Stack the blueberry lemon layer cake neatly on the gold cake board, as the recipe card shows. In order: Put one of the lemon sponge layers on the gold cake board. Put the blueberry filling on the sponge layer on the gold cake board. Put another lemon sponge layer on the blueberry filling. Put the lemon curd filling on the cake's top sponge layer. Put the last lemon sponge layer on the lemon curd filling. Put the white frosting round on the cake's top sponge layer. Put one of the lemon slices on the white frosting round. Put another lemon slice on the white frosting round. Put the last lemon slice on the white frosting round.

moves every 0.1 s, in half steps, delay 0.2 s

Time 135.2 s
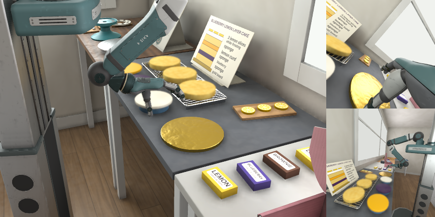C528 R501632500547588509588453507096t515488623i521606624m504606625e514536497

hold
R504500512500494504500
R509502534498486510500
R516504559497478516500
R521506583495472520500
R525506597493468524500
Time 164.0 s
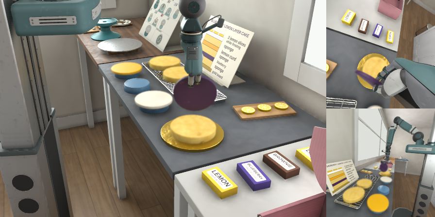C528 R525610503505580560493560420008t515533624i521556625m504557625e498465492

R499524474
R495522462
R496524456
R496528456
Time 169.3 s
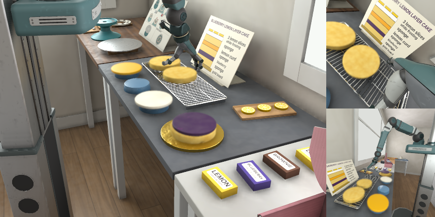C528 R515631579467594493582532548096t515464606i521630607m504630608e487492545

R489520592502462486500
R492514570502472490500
R494510546502482494500
R497504524502492496500
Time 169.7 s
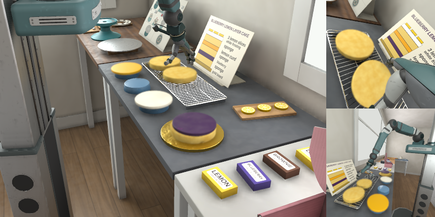C528 R513637604483597483561523575096t515464606i521630607m504630608e481502554

R500502510
hold
R500500500500500500500
hold
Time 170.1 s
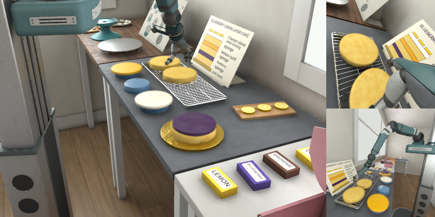C528 R512638611488598483556521580096t515464606i521630607m504630608e479506556

hold
R498518496
R498536492
R496540488
R493532482
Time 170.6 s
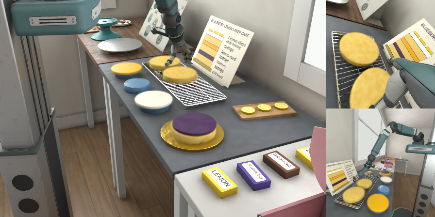C528 R512641610488598483555521580096t515464606i521630607m504630608e479507556

R485518467
R478506455500498498500
R474500449
R474500449
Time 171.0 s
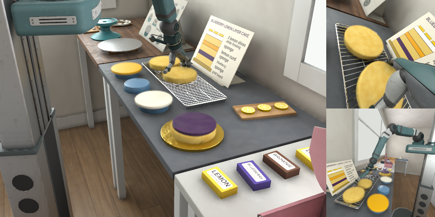C528 R510646605488598483555521581096t515464606i521630607m504631607e480511556

R474500449m501499501
R474500449
R478500455
R485498467
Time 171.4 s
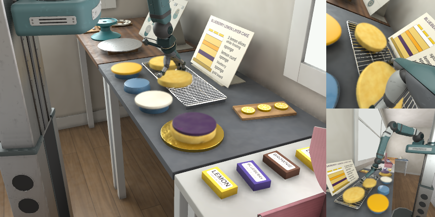C528 R504646594489598482555520581096t515464606i521630607m504631608e480506555

R496490490m500499501
R506478510
R506462512
R502450504500500500500
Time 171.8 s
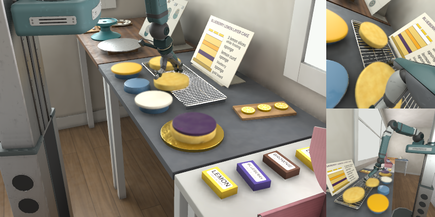C528 R501645589489598482555521581096t515464606i521630607m505630608e481503554

R498452498m499500499
R500462498
R500480500
R500494500
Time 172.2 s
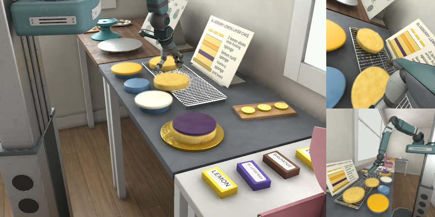C528 R502635590490598482555520581096t515464606i521630607m504630608e479495553

hold
hold
Rt490507507i501495505m500496506
Rt491512510m500493506
Rt490512509i501486508m500489506
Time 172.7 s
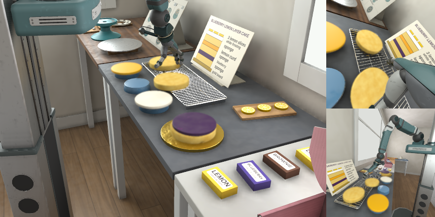C528 R502634590489598482555521581096t515464606i521630607m504630608e479492552

Rt490510505i502485508m499491506
Rt491507502i504491506m498494506
Ri503493505m498494506
Ri501491505m499491505
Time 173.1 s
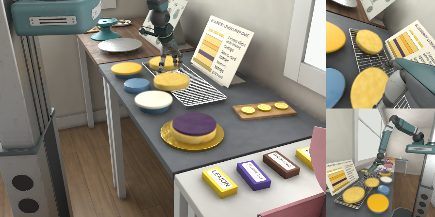C528 R502634590489598482555521581096t501479617i524615617m503619617e479492552

Ri499488504m500489504
Ri499487504m500488504
Ri499488503m500489503
Ri499489503m501489503
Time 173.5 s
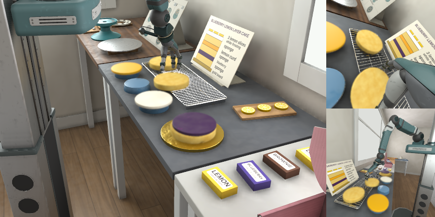C528 R502634590489598482555521581096t497481617i525603623m502608623e479492552

Ri499489502m501489502
R500500500500498500500i499489502m501489502
R496500498494486498500i499488501m500489501
R492500494490472494500i499488501m500489501
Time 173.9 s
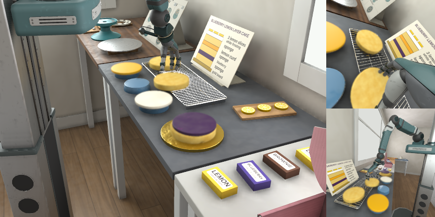C528 R502634590489598482555521581096t497481617i524589627m503594627e479492552

R486500492484458489500i499488500m500489501
R482500489482448489500i499488500m501489501
R482500487480440487500i499488499m501488500
R481500485478436487500i499488498m501488499
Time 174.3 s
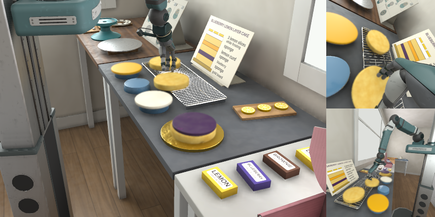C528 R500634589501596472536526590081t497481617i523574628m503580628e478492553

R479502483478434487500i499489498m500487498
R481502483480434489500m500488497
R481502483480432489500m500491498
R481500483480432489500
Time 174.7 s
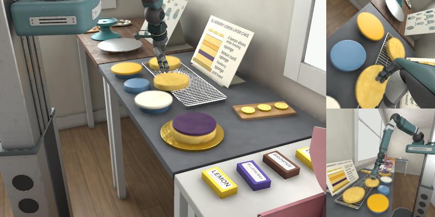C528 R497634586522591464500537593067t497481617i521560626m504566628e475491555

R479500481482432491500
R481500479482432491500
R483502479482432493500
R483502479484432493500
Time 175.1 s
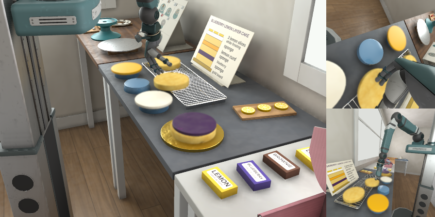C528 R494634582547583470459551576061t497481617i521557625m504557626e472490556

R485502479484432495500
R485504479484432495500
R489506482486432498500
R491506482486432498500
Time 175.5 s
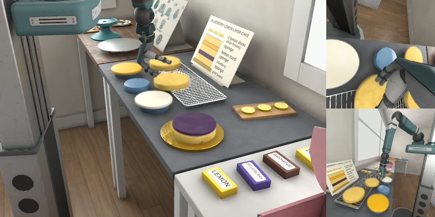C528 R491634578563577491429561534061t497481617i521557625m504557626e470490557

R493508482486430500500
R495512486488430500500
R498514490490436502500
R500514492490446504500
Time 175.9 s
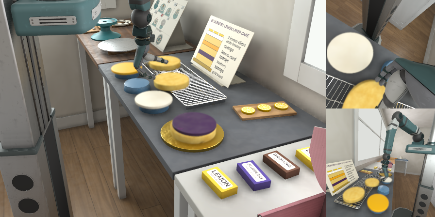C528 R488636575562577517424564488061t497481617i521557625m504557626e469490558

R500512494492458504500
R500508496496472502500
R500504498498484500500
R500502500
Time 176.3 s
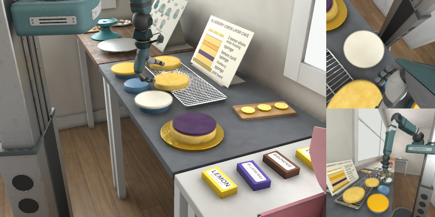C528 R488639574551580533433561457061t497481617i521557625m504557626e470493558

R500502500500498500500
hold
hold
hold
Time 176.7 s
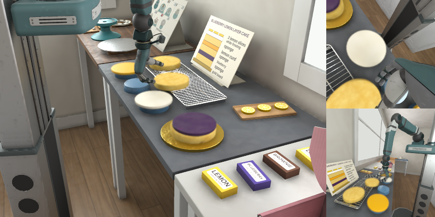C528 R488639574549580535435560454061t497481617i521557625m504557626e471493558

R502516500
R506532502
R506536502
R504532502
R502530502
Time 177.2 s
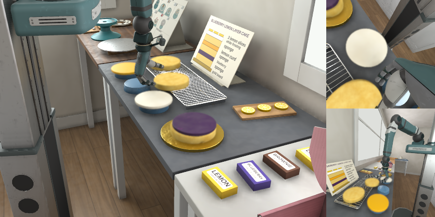C528 R488643575549580535435560454061t497481617i521557625m504557626e472497559

R502528500
R502526500
R502522502
R500514500
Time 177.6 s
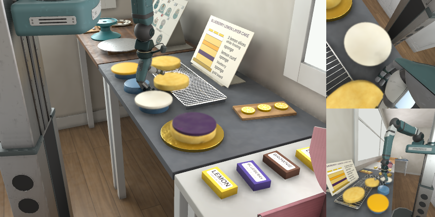C528 R489649575549580535435560454061t497481617i521557625m504557626e472503560

hold
Rm500504501
Rm500507502
R504502502m500509503
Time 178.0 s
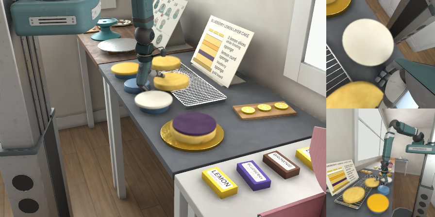C528 R489652575549580535435560454060t497481617i521557625m504554624e473506560

R506500504m501511504
R512498506m501512504
R522498513m500511504
R529502519m499507503
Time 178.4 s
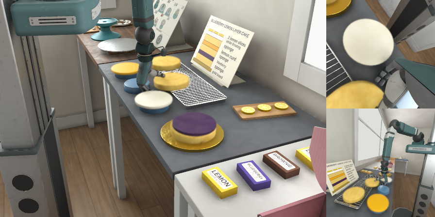C528 R489652575549580535435560454061t497481617i521557625m504556625e473506560

R531504521m499500501
R527504519m499499501
R518504513
R510500506
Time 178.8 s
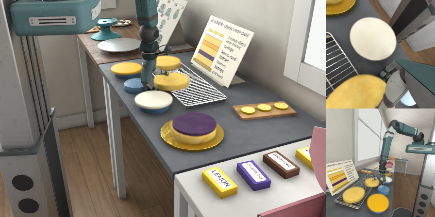C528 R493651578549580535435560453064t497481617i521557625m504562627e475506559

R506490504m499501501
R504482502
R502474502
R502470502
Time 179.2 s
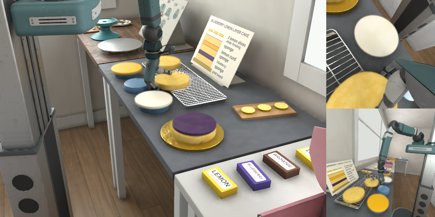C528 R496651580549580535435560454063t497481617i521557626m503561628e475506559

R502470500
R504470502
R502480500
hold
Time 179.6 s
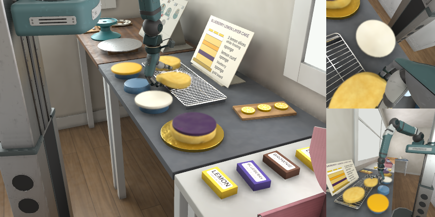C528 R497645581549580535435560454063t497481617i521558626m503561628e475501558

R500500500
hold
Rt518511507i500506500m501502497
R504494502t518517507
R508488504500502500500m501502498
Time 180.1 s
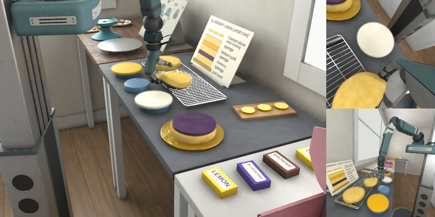C528 R497642581549580535435560454063t497481617i521558626m503561628e475499557

R508486504
R506486504500500500500t502507500
R504486502t501513500
R504488502t500513500
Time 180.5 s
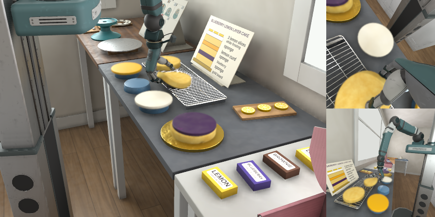C528 R498640582549580535435560454051t514497624i521564626m504564626e475497557

R504488502t500514500
R504488502t500515500
R502488502t500514500
R502490502t500513500
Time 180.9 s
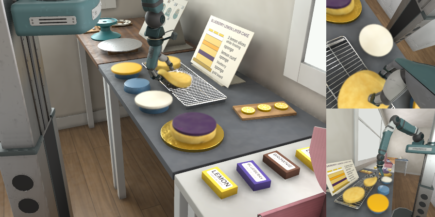C528 R499638582549580535435560454039t515510624i521564626m504564626e475495556

R504490502t500502500i500495499m500497499
R504490500t500503499i500492498m500494499
R502490500i500498499m500499499
R502492502t500507499i500498499m500499499
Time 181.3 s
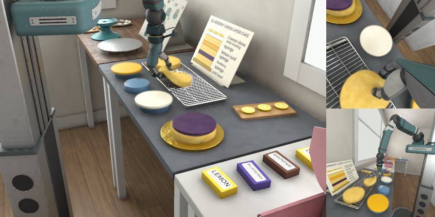C528 R500635583549580535435560454023t515526624i521563626m504564626e475493556

R504488504t500507499i500498499
R508484504
R512476508
R518468513m500498500
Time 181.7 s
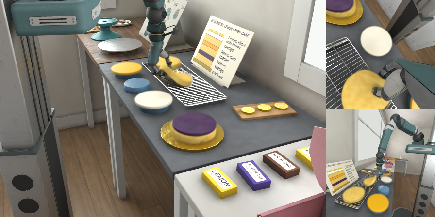C528 R501633583549580535435560454018t515529624i521561625m504562625e475492555

R521460515
R523454515
R523442515t501504499
R522432511i499497500m500498499
